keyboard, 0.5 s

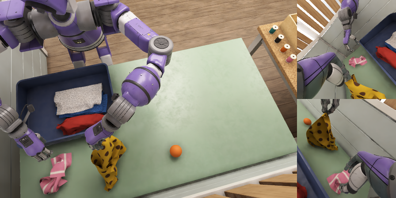R -433 868 122, 1 100 0, 58 0 -82, 42, tips 15 18 124, 21 75 125, 4 75 125, -12 76 122. L -186 778 133, -1 98 -21, 93 9 35, 0, tips 11 -47 121, 20 -45 123, 2 -52 126, -12 -47 121. Base. Camera 1040, 1 93 37, 100 -1 0

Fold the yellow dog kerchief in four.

L> d30 r55 w19 k7 q4
